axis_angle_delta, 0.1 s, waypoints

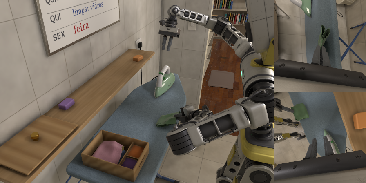R 504 -304 1211, 10 34 -94, 98 -21 3, 20. L 369 -30 943, 70 -52 -48, -38 29 -88, 3. Base. Camera 236 941 1653, 30 -81 -50, -94 -33 -2

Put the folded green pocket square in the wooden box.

right position: 0.0 0.0 0.0; rotation: -0.51 -0.51 0.69 0.3
left position: 0.7 1.0 2.2; rotation: 0.81 0.58 0.10 0.4; gripper: 0.3
